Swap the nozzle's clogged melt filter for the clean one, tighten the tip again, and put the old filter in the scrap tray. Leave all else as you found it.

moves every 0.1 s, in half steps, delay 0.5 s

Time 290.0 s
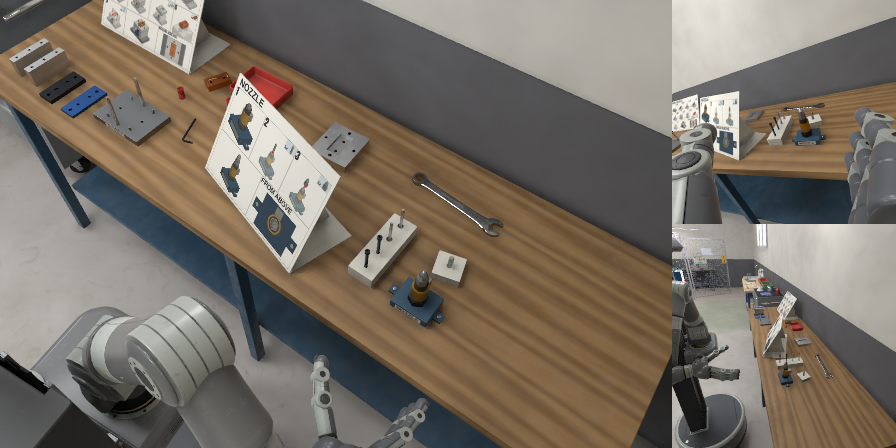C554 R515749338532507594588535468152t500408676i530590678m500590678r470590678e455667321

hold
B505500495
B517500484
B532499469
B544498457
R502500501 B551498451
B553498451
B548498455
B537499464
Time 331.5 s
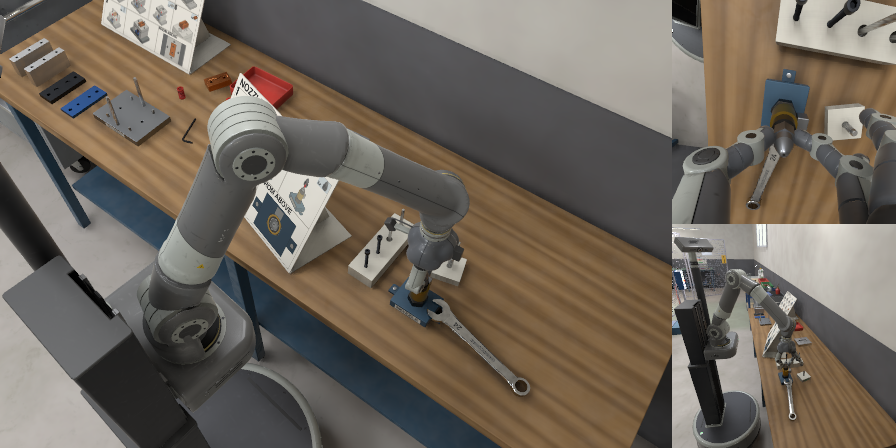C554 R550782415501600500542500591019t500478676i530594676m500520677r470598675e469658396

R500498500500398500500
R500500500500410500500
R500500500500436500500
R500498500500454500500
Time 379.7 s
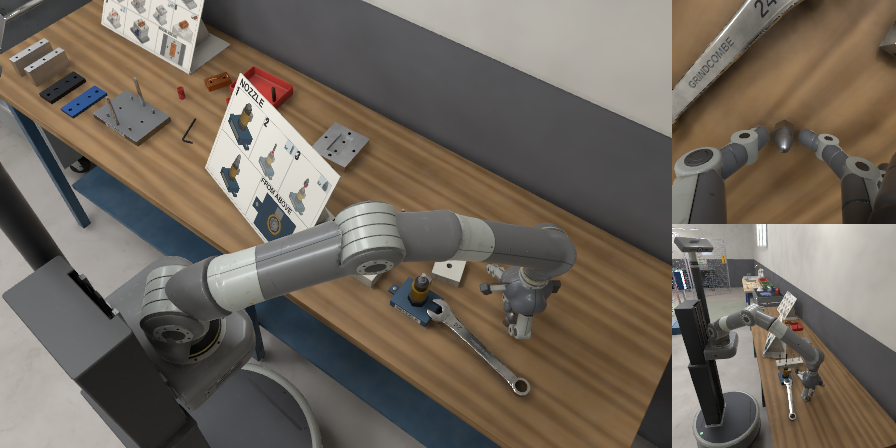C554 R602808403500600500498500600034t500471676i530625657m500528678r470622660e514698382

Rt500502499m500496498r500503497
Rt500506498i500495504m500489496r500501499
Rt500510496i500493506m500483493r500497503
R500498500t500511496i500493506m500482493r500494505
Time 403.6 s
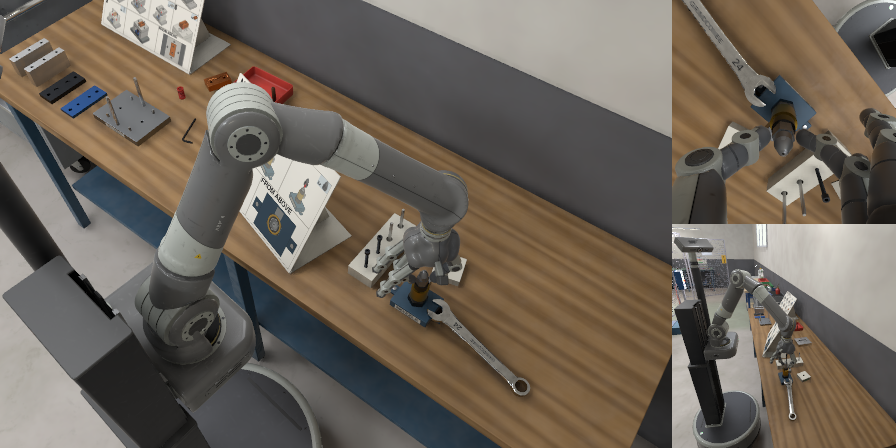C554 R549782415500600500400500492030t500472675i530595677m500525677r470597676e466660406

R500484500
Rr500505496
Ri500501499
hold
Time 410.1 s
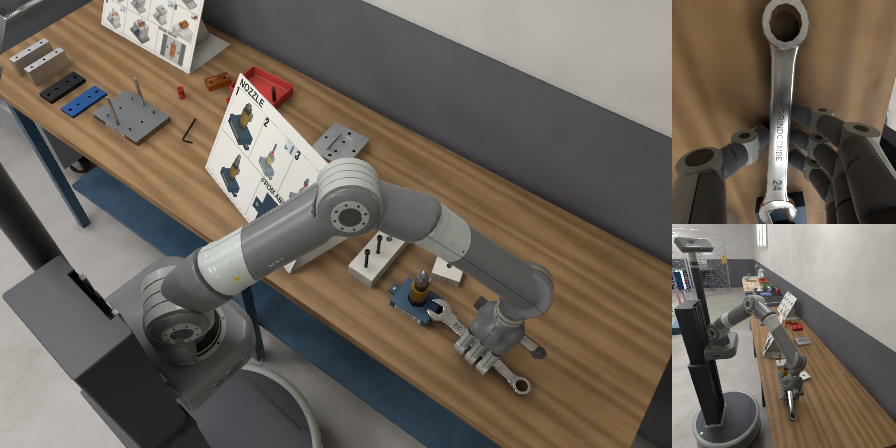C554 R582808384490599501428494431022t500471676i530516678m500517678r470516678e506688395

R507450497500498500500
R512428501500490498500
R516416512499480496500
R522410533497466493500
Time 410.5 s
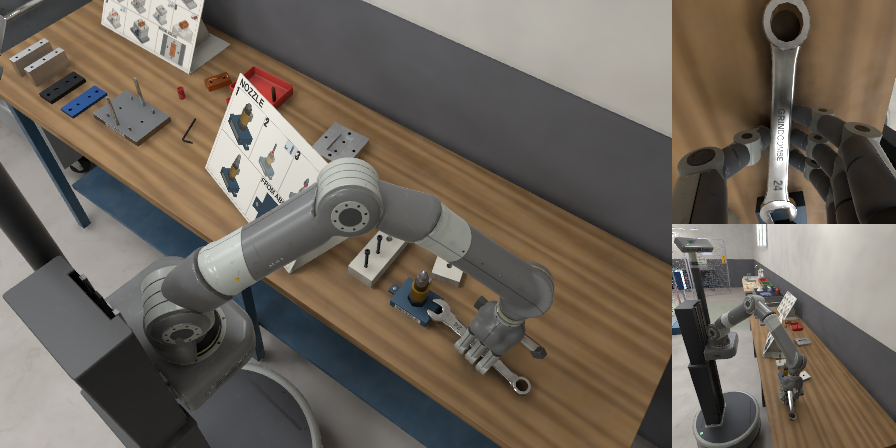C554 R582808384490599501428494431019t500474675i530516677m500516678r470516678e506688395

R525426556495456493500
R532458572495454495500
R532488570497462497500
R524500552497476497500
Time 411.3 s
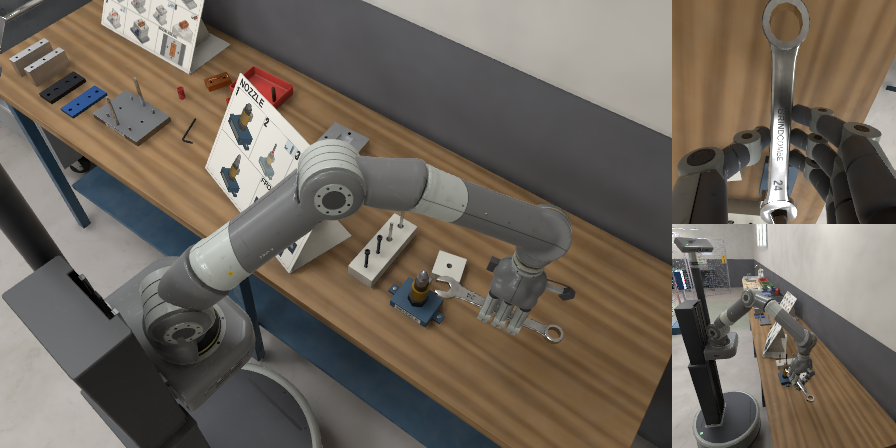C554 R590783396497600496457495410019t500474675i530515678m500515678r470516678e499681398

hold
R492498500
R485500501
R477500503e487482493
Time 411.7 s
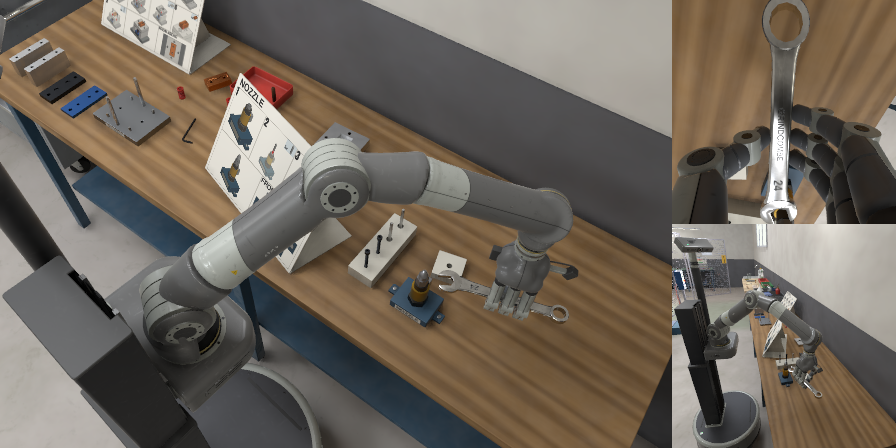C554 R593783402499600494465494406019t500474675i530515678m500515678r470516678e500684401

R471502504e483478494
R473500502
R476498505
R477498503502500502500
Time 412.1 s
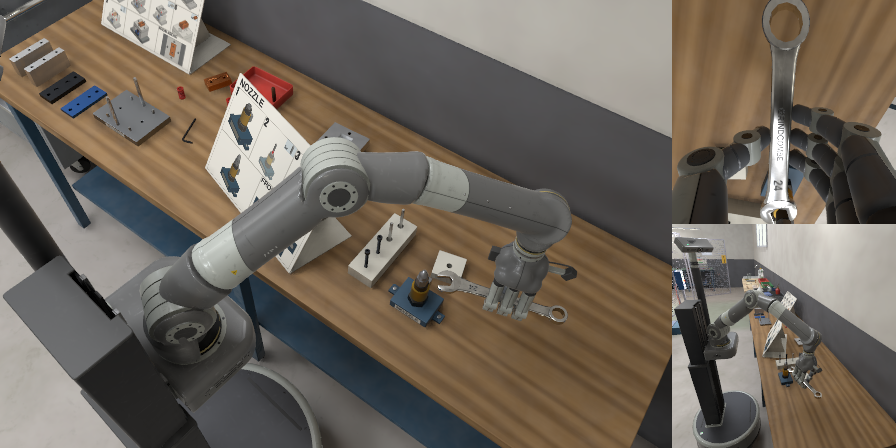C554 R592783402499600494465494406019t500474675i530515678m500515678r470516678e500683401

R477498501
R479498502
R481498502
R485498501
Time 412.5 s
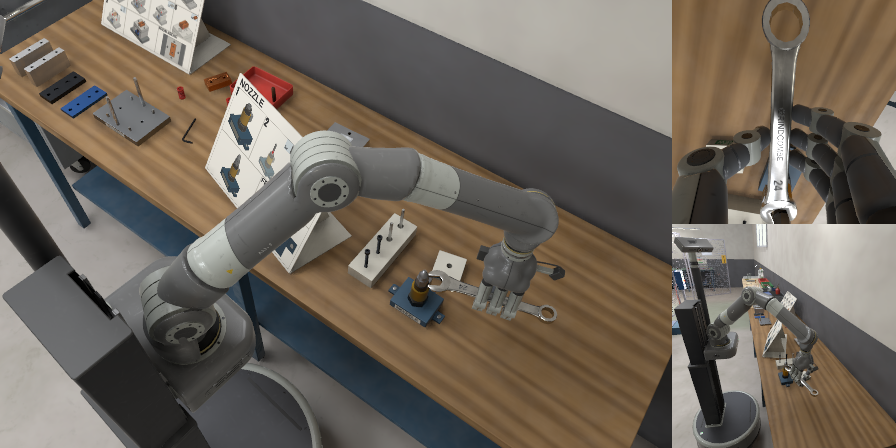C554 R587784403499600494465494406019t500474675i530515678m500515678r470516678e496679400

R490496500
hold
hold
R500498500
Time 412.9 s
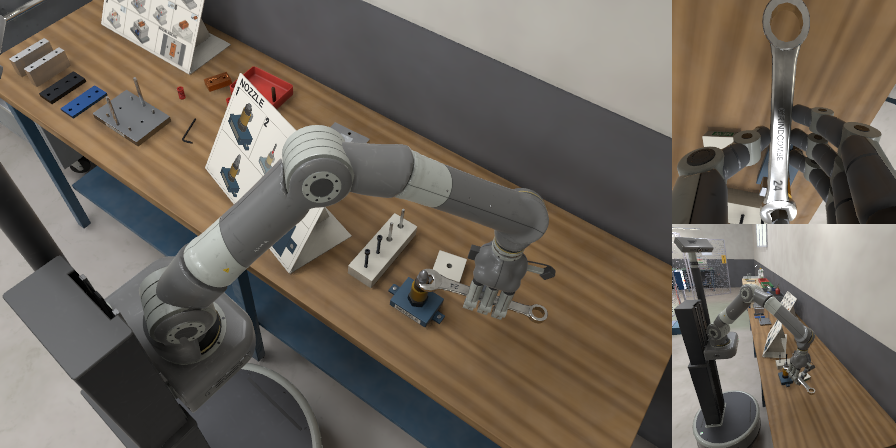C554 R582784403498600495465495406019t500474675i530515678m500515678r470516678e493676400

hold
hold
R497498493500506500500
R495498487500512500500
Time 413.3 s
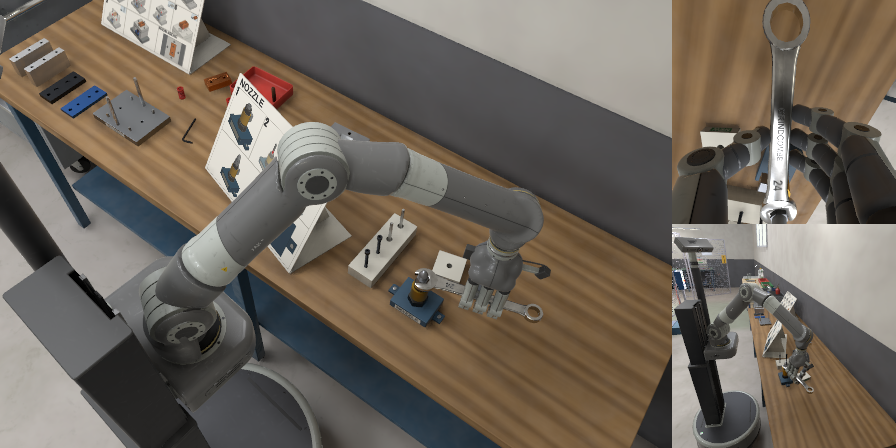C554 R580784403498600495465495406019t500474675i530515678m500515678r470516678e492674400

R492498482500518500500
R489498477500522500500
R485498474500524500500
R483498474500524500500
R483498474500524500500
R483498474500522502500
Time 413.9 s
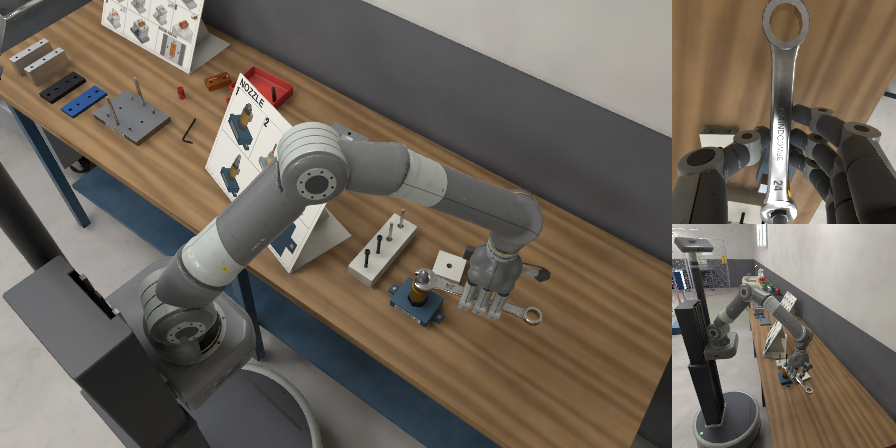C554 R580784402498600495461495408019t500474675i530515678m500515678r470516678e491674400

R482498478500520502500
R484498480500516500500
R488498487500510500500
Ri500490496
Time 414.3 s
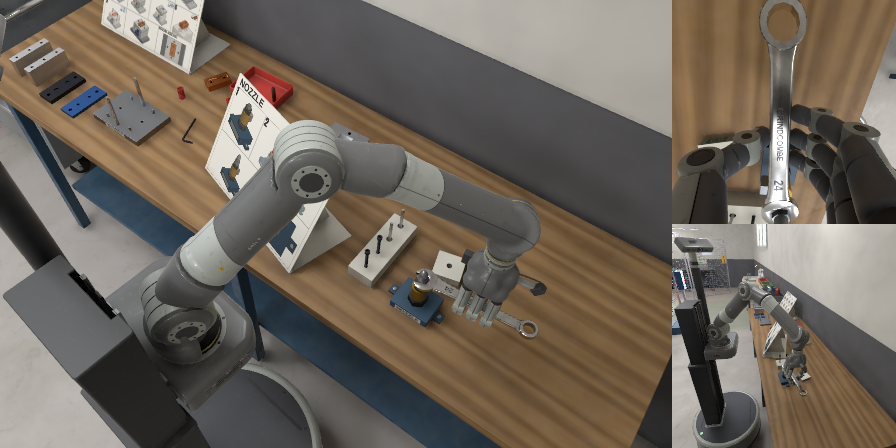C554 R577784397498600496446495416018t500473675i530514678m500515678r470516678e490672400

R493500492
hold
hold
R492498490498504502500
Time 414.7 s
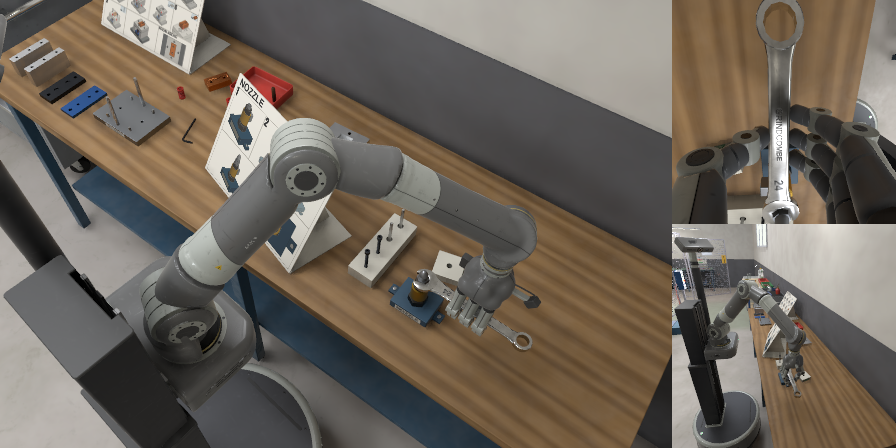C554 R575784394497600497435496424019t500473675i530513677m500514678r470516677e488671399

R492500490498506502500
R490500488500506502500
R489500485500508502500
R487498485500510502500
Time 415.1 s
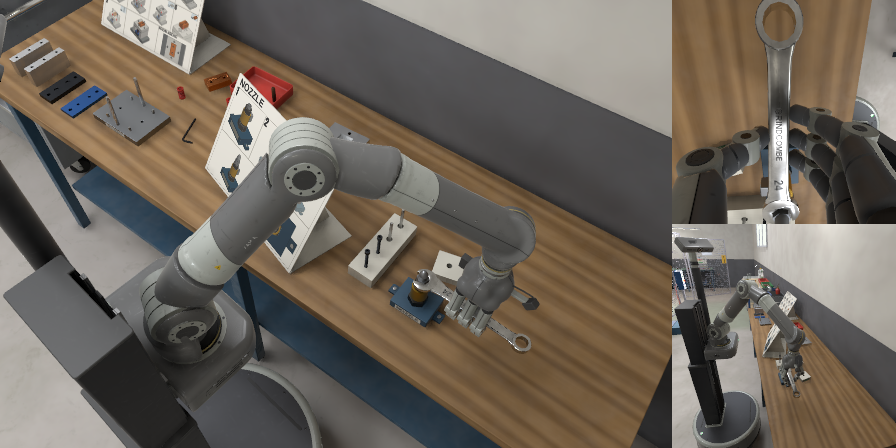C554 R575784394497600497434496425019t500472675i530513677m500514678r470516677e488671399

R486498487500510502500
R486498487500508502500
R486498487500508500500
R486498487500510500500
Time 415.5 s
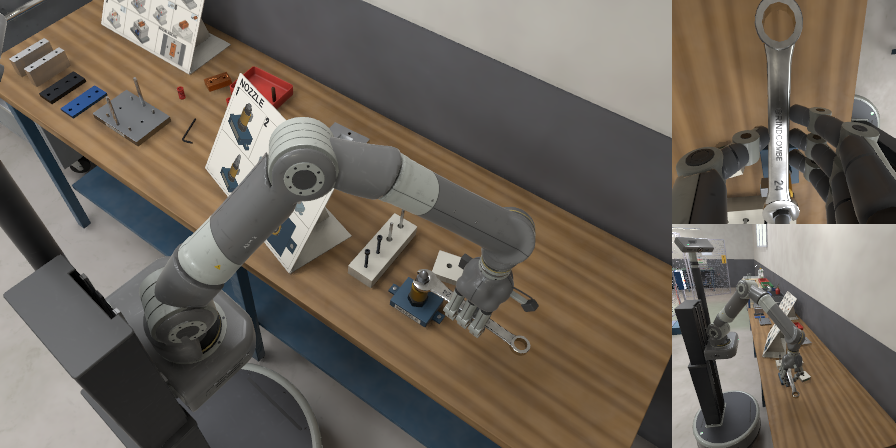C554 R574784393497600496432495427019t500472675i530513677m500514678r470516677e488671399

R487498485498510502500
R486500487498510502500
R484500486500510502500
R485498485500508502500
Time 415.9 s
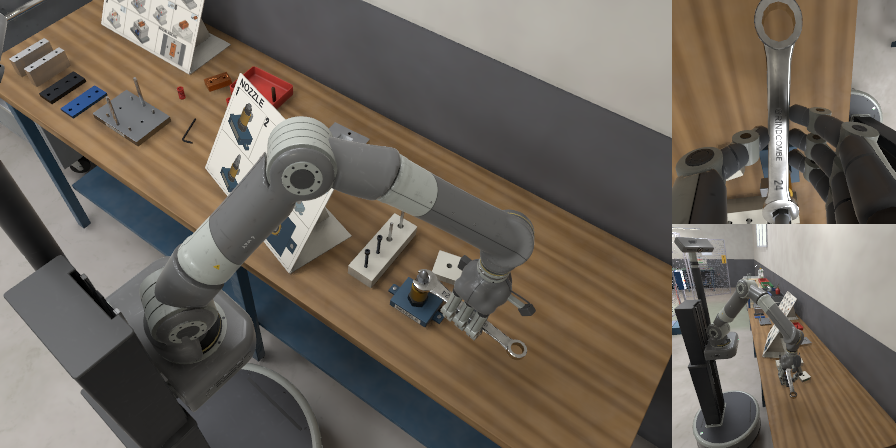C554 R573784392496600497428495431019t500472675i530513677m500514678r470515677e487670399

R484498486500508502500
R486500487500510502500
R484500486500510502500
R484500486500510502500
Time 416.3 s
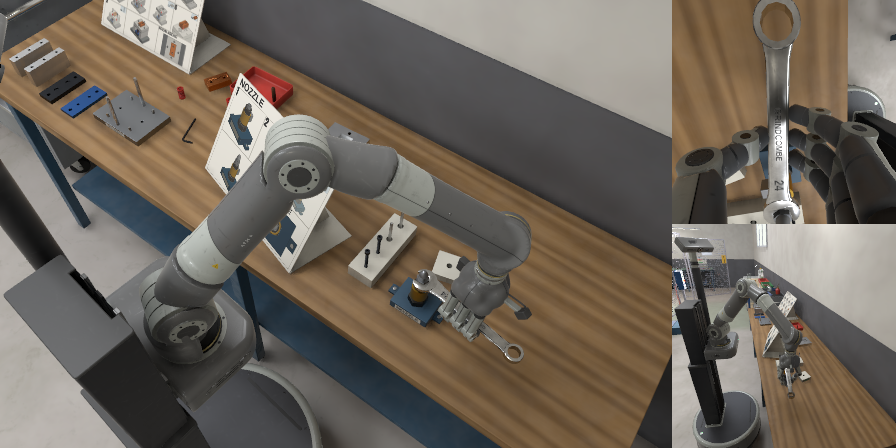C554 R572784391497600497424495435019t500472675i530512677m500514678r470515677e486669399

R484500486498510502500
R483498486498510502500t500530488i500491495r500487495
R481498484500510502500
R498498498500498500500
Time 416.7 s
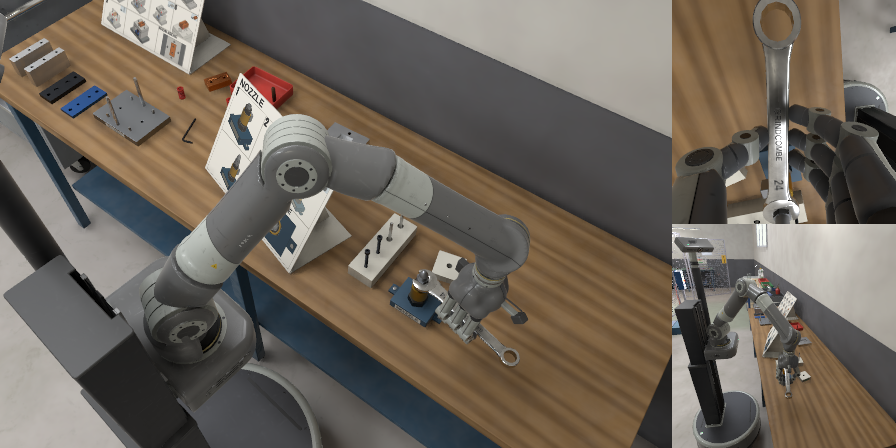C554 R570784389496600497421495439019t500472675i530512677m500513678r470515677e486669399

R500498500
hold
hold
hold
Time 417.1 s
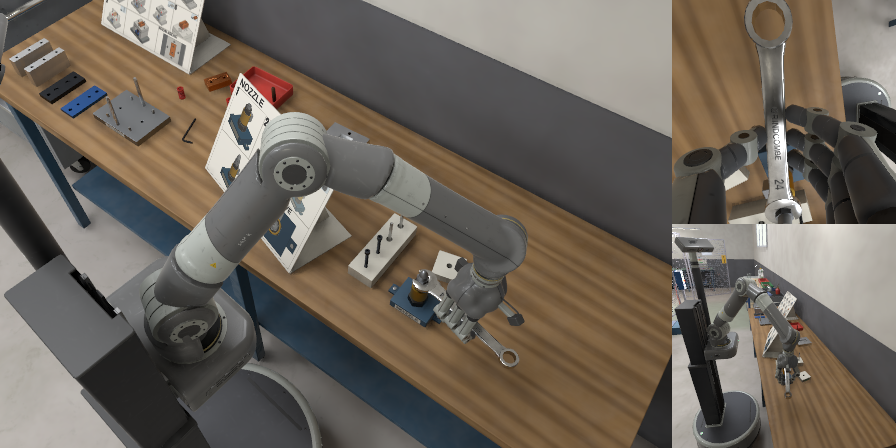C554 R569784389497600497418496444019t500469676i530509675m500511677r470514677e485668399

hold
R498498498500500500500
R500498500500496500500
R506498501500494502500t500530488i500491497m500487494
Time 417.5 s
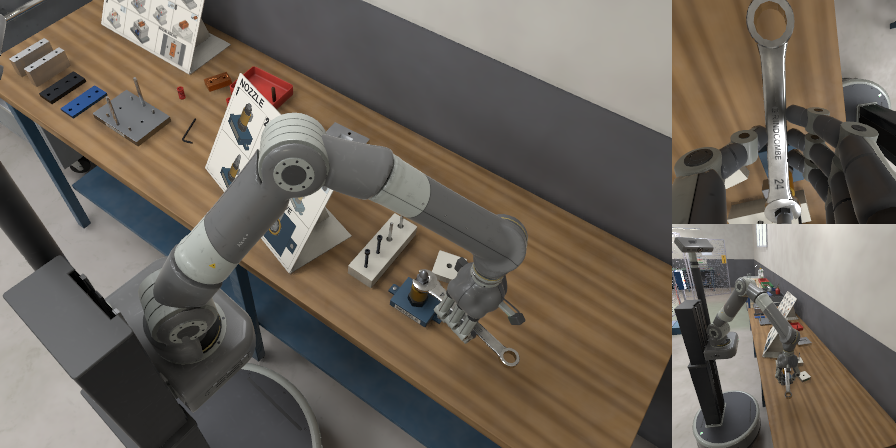C554 R570784389497600497419496442019t500470676i530510675m500512677r470515677e485668399

R513498499500494502500
R522496490500494500500i500489495r500486494
R530492484
R536484477
R538472475
R536452477
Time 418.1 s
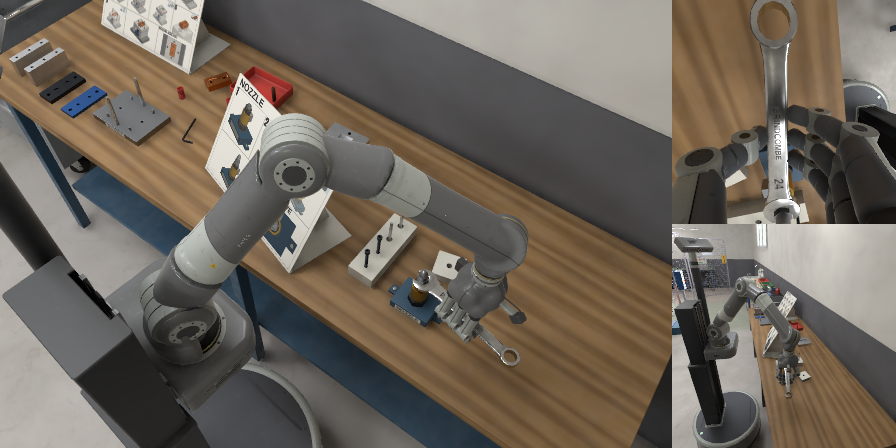C554 R570783390497600497420495440019t500471676i530511676m500513678r470515678e485669399

R528436485500496498500
R514438521502474498500
R499448561504452501500
R491460582502440500500
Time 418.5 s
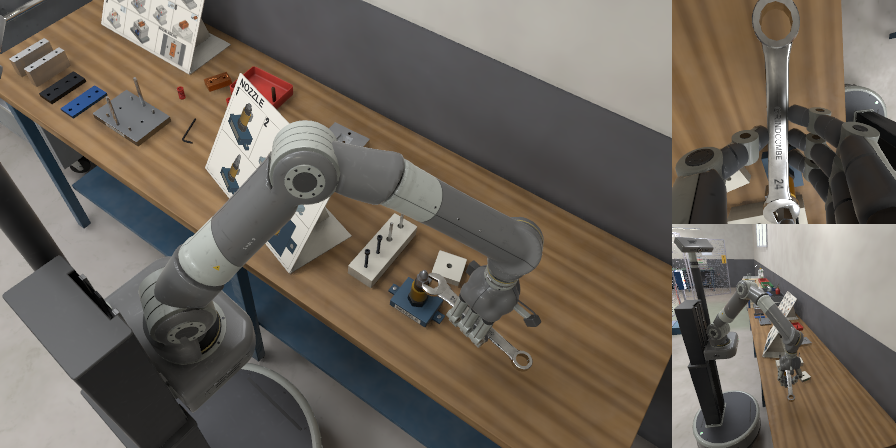C554 R577782386496600497422495438019t500471676i530512676m500513678r470515678e490672398

R490468584502436500500
R490474584502436500500
R492478584504438501500
R489482588504438501500
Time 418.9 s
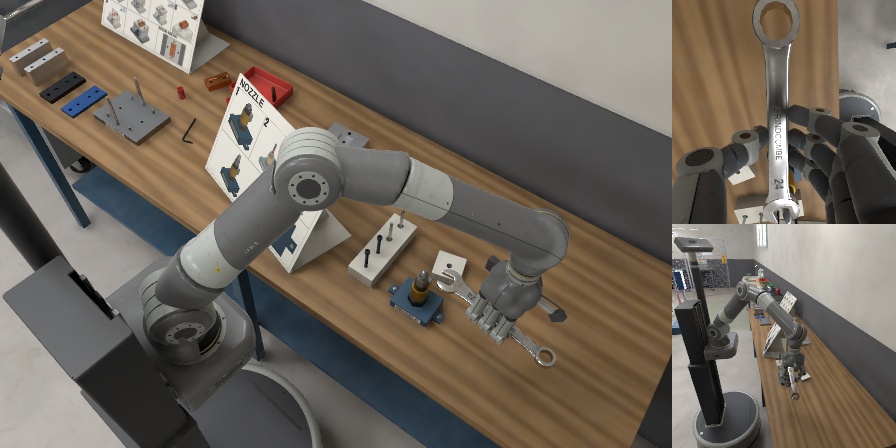C554 R583770385497600497428496431019t500471676i530512676m500513678r470515678e490672396

R489486588502436500500t500528489i500487495m500485493
R492490586502436500500
R492494586504438501500
R489500588504438501500
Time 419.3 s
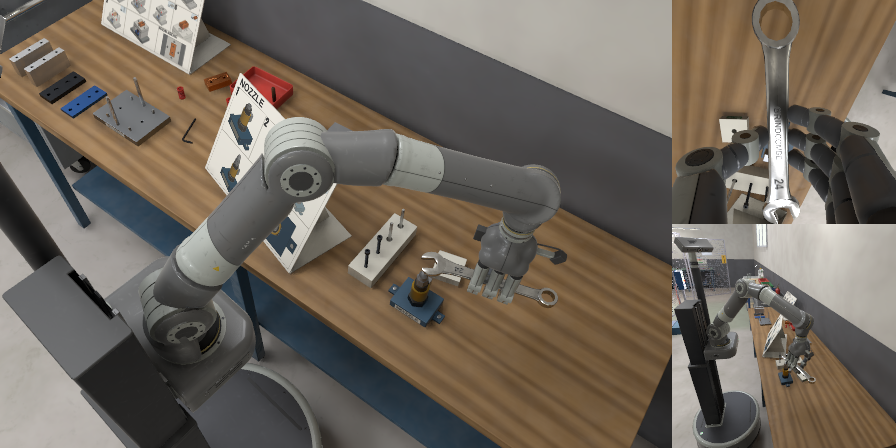C554 R581763403498600498467497406019t500471676i530512676m500513678r470515678e486669398

R492504586502436498500e510512512
R495514583502436498500
R498522575502438498500
R501530574502438498500
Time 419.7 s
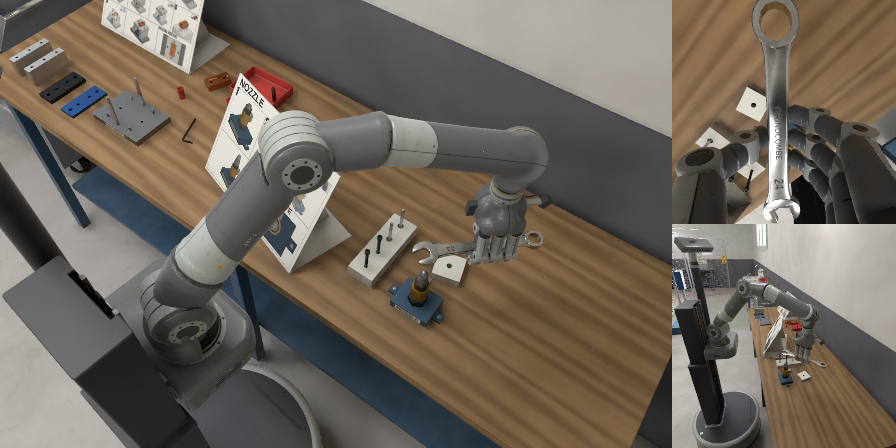C554 R579760422499600498516499401019t500471676i530511676m500513678r470515678e485670402

R501536574502436498500
R503540570502436498500
R506546569500436498500
R506550567500438498500
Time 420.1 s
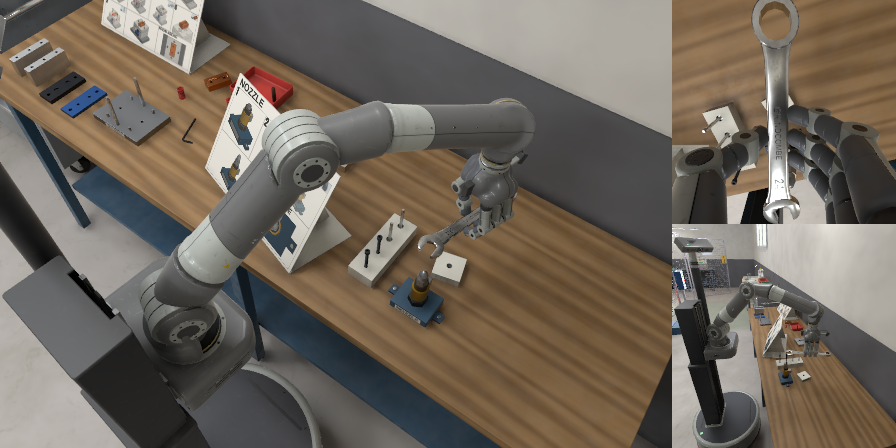C554 R577762442500600500560500420019t500471676i530511676m500513678r470515678e488673405

R507554565503438497500
R509556561503436497500
R509558561501436496500
R509560563501438496500
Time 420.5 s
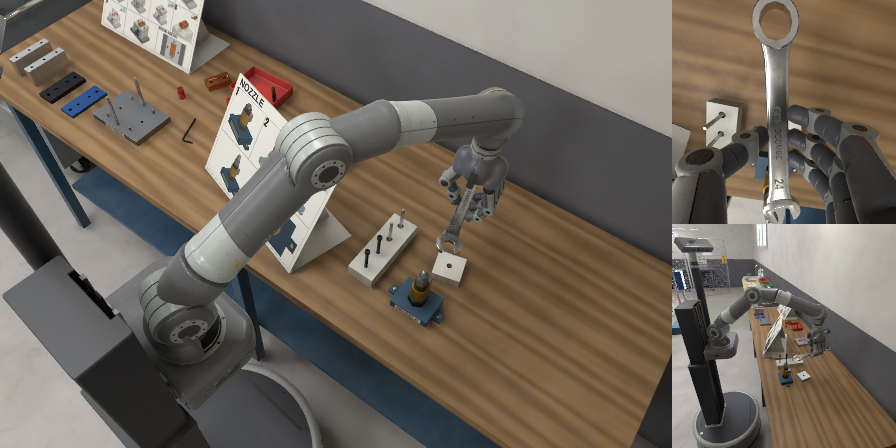C554 R577770458500600501591500458019t500471676i530511676m500513678r470515678e492679411

R509560561501438496500
R509554555501442496500
R508548551501448496500
R506534538500462498500
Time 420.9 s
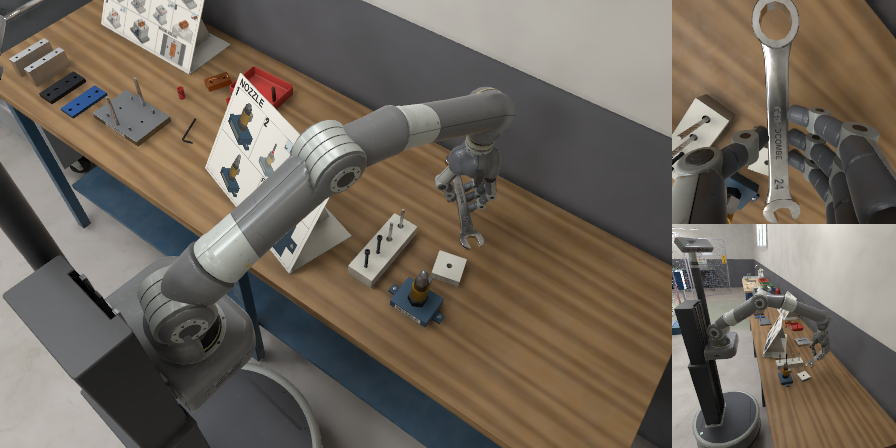C554 R579782472501600502600499506019t500471676i530511676m500513678r470515678e499690417

R503522523500476498500
R502508509500488498500i500486494
hold
R500496500
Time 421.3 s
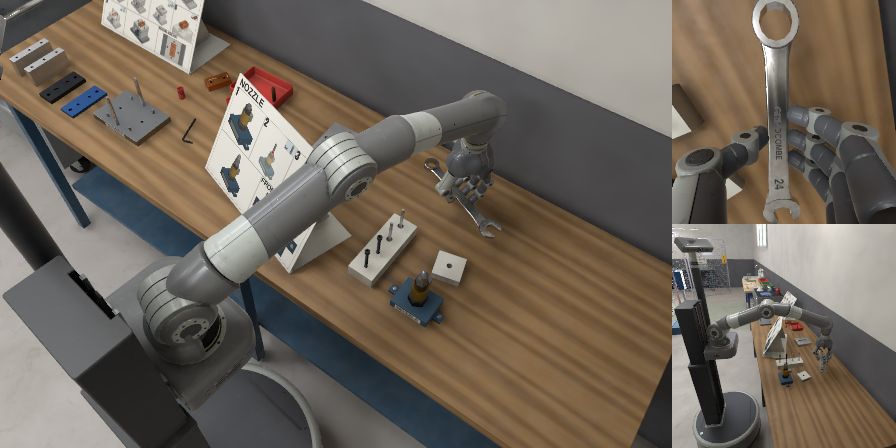C554 R581795485502600503586497551019t500471676i530511676m500513678r470515678e504704424

hold
R500498500
R500504500500500498500
R500510500500498498500
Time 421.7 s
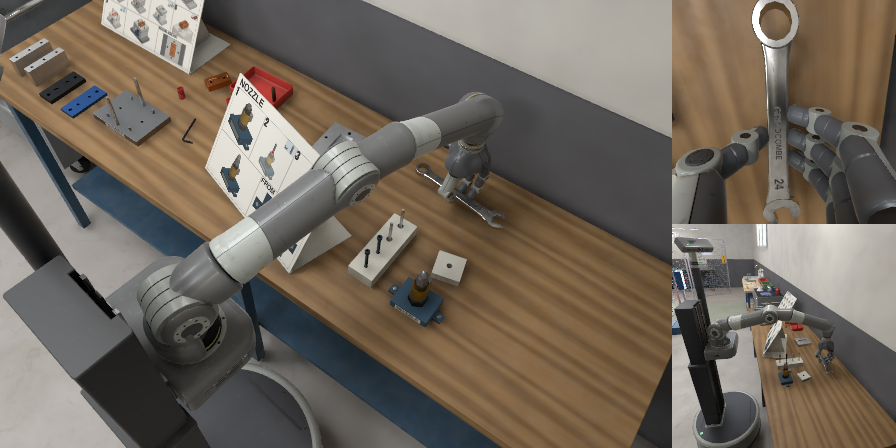C554 R582801491502600503573496568019t500471676i530511676m500513678r470515678e505712427

R498520498500496498500
R498526498
R498522500500498498500
R498514500
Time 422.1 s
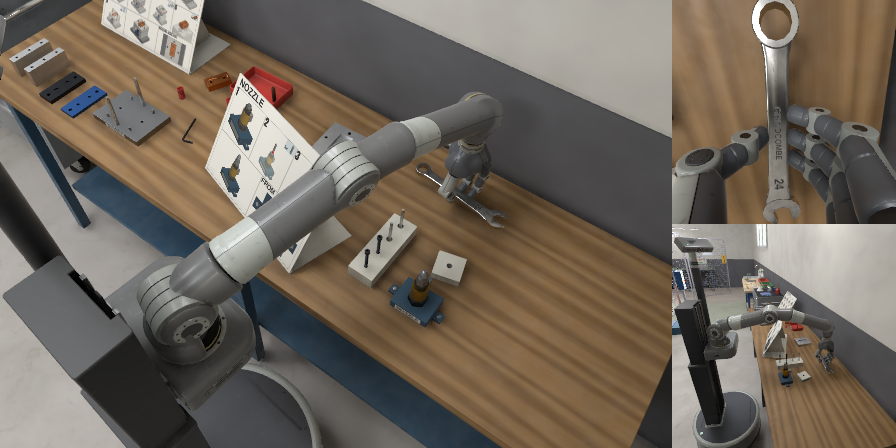C554 R582801492503600503573496568019t500471676i530511676m500513678r470515678e505712427

R498508500
R500506500t500521493i500489496m500489496r500489496
Rt500507498i500496499m500496499r500496499
Rt500499500i500501500m500501500r500501500
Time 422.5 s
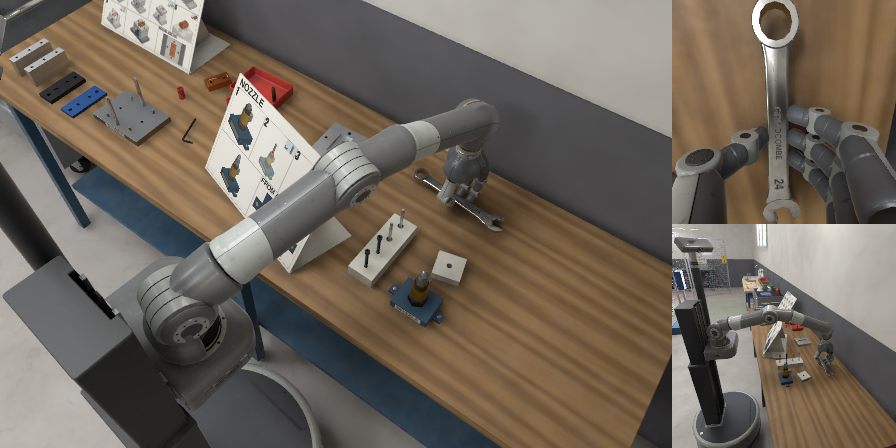C554 R582807491504600504572495569019t500471676i530511676m500513678r470515678e506712427

Rt500498500i500502500m500502500r500502500
Rt500497500i500503500m500503500r500503500
Rt500496500i500504500m500504500r500504500
Rt500489500i500515501m500515500r500514500
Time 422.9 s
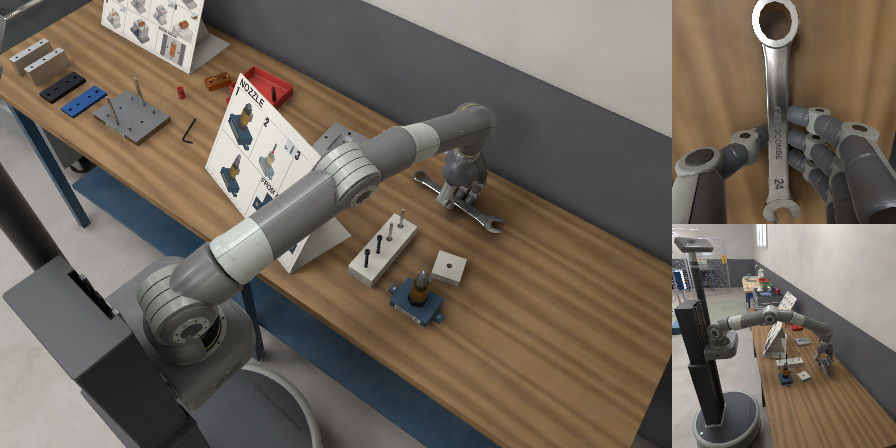C554 R582808491504600504571494570019t500471676i530512676m500513678r470515678e506713427

Rt500488500i500515501m500514500
Rt500489500i500513501m500511500
Rt500492500
R500498500m500502500
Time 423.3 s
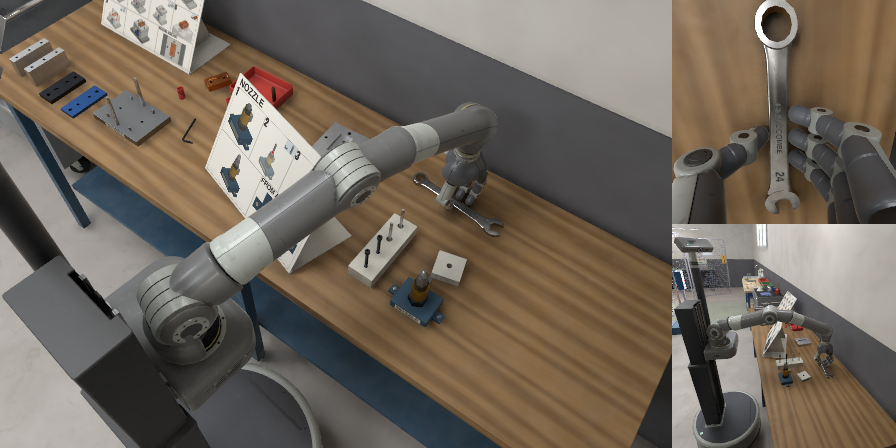C554 R582808491504600504571494570024t500469676i530514676m500516678r470518678e506713427

R500492500
R500472500t500501500
R500448498t500506500
R498422498t500509500
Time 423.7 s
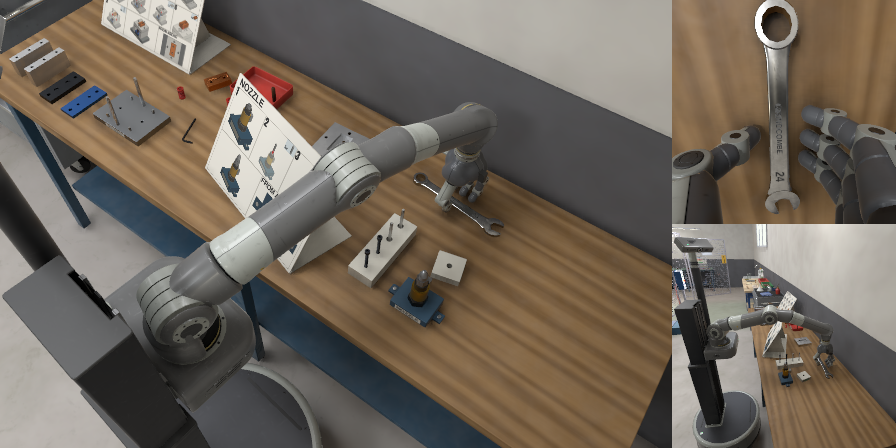C554 R582808491504600504571494570048t500459676i530529677m500530678r470531678e506713427

R493408496502500498500t500500501i500510501m500509500r500509500
R484408488506500493500t500489500i500518501m500518500r500518500e480418459
R474418480509500488500t500479500i500525500m500525500r500524500e470398440
R467424474512500484500t500479500i500522500m500522500r500522500
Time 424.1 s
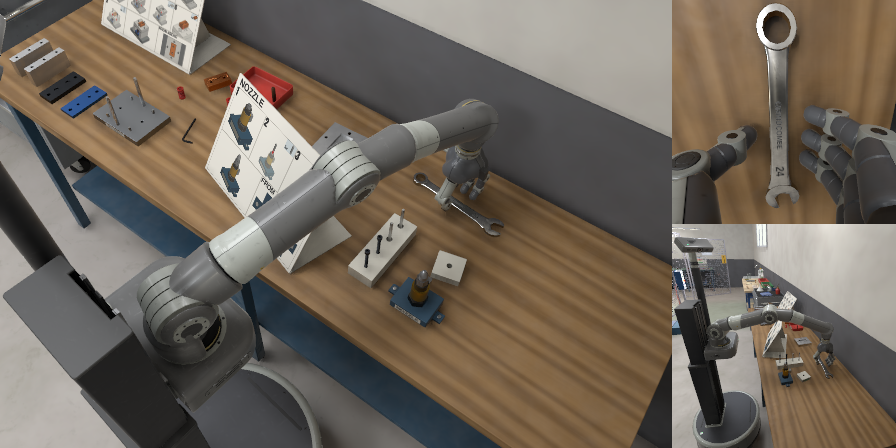C554 R582804491505600504571494570052t500456676i530531678m500531678r470531678e505712427

R459432473514500483500
R455436470514500481500
R452436465517500479500
R451434463517500477500
